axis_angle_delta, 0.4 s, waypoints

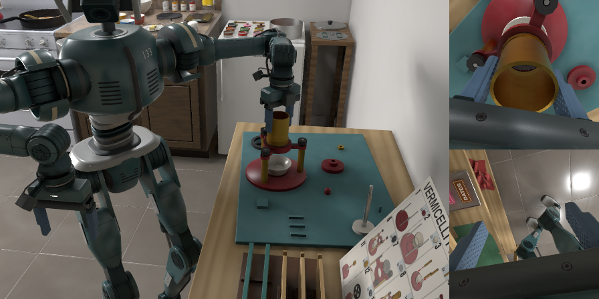R 404 -312 1014, 0 -1 -100, -72 -69 1, 96. L 366 336 1037, -1 0 -100, 9 100 0, 62. Base. Camera 1151 -480 1608, -68 53 -50, 62 78 -1

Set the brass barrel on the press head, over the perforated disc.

right position: 0.0 0.0 0.0
left position: 0.0 -0.1 -0.7; gripper: 5.2
base: 0.0 0.0 0.0
